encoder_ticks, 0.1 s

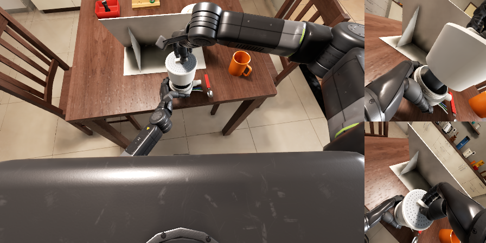R joints 75 27 -84 106 45 -72 60, 476 -9 206, 0 0 -100, 92 39 0, 8, tips 16 35 124, 21 60 125, 4 58 125, -13 54 122, -28 56 110. L joints 0 5 -35 89 -57 -26 143, 473 -3 41, 60 -71 -36, -76 -65 0, 96, tips 2 11 121, 22 -102 123, 4 -100 125, -13 -119 114, -28 -115 94. Torso joints 350. Base. Camera 52 -3 656, 37 -1 -93, -3 -100 0
2904,2355,1087,3255,2562,1228,2729,8,16,35,124,21,60,125,4,58,125,-13,54,122,-28,56,110,2043,2108,1654,3059,1396,1754,3672,96,2,11,121,22,-102,123,4,-100,125,-13,-119,114,-28,-115,94,350,0,0,2048

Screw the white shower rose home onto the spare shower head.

2875,2353,1075,3244,2526,1248,2739,0,15,56,116,20,47,121,4,53,123,-12,51,121,-27,55,110,2043,2107,1654,3059,1395,1754,3672,83,6,-28,125,21,-83,125,4,-79,124,-13,-119,114,-28,-115,93,350,0,0,2048
